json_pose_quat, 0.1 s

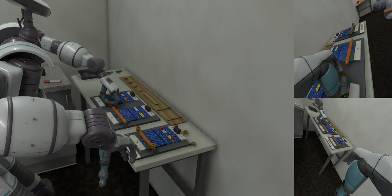R 296 -532 195, 0 0 -100, 83 56 0, 119, tips 21 -14 152, 30 130 154, 6 130 155. L 546 274 23, 0 0 -100, -58 81 0, 7, tips 28 -38 133, 26 -77 135, 9 -56 79. Base. Camera 41 -1286 824, 39 82 -42, 91 -42 2
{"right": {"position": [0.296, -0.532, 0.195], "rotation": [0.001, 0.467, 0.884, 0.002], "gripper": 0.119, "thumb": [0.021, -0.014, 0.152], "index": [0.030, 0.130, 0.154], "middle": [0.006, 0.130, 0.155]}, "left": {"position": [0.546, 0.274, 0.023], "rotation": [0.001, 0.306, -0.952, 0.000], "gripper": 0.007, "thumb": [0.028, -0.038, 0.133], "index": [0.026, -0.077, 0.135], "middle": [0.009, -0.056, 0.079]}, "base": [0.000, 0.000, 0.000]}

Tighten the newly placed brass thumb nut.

{"right": {"position": [0.297, -0.532, 0.195]}, "left": {"position": [0.546, 0.271, 0.023], "rotation": [0.001, 0.221, -0.975, -0.001], "gripper": 0.000, "thumb": [0.026, -0.054, 0.126], "index": [0.029, -0.060, 0.126], "middle": [0.009, -0.055, 0.079]}}
